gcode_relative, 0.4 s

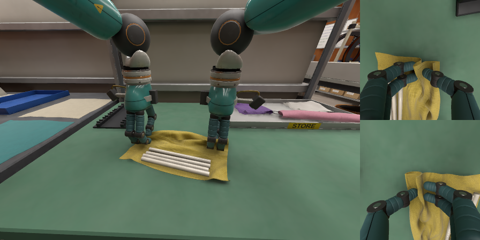R 479 -92 13, 2 0 -100, -97 24 -2, 9, tips 0 -12 139, 12 14 142, -12 14 142. L 500 92 13, 1 -1 -100, 97 -24 1, 8, tips 0 12 139, 12 -15 142, -12 -11 142. Base. Head 0 26. Camera 201 0 211, 90 0 -44, 0 -100 0

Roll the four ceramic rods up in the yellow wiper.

T1 G91 G1 X4.9 Y-1.6 Z-3.2 A0.1 B0.6 C-0.3 S14.0
T1 M100 (thumb) 0.0 -6.8 4.8
T1 M100 (index) 0.0 2.1 3.4
T1 M100 (middle) 0.0 2.2 3.4
T2 G91 G1 X4.9 Y-1.0 Z-4.6 A0.1 B0.3 C-0.5 S12.9
T2 M100 (thumb) 0.0 6.2 4.4
T2 M100 (index) 0.0 -2.3 3.1
T2 M100 (middle) 0.0 -1.9 4.1
